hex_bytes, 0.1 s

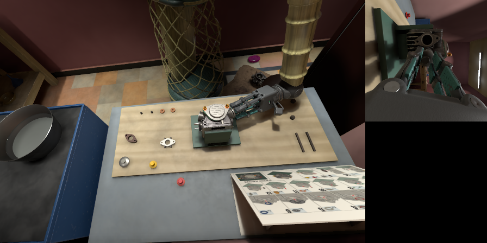R 147 566 342, -92 0 -39, -13 -95 30, 25. Camera 670, -9 87 48, 99 10 0

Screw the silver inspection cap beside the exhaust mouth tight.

7FB8098038027FE7F8EA3
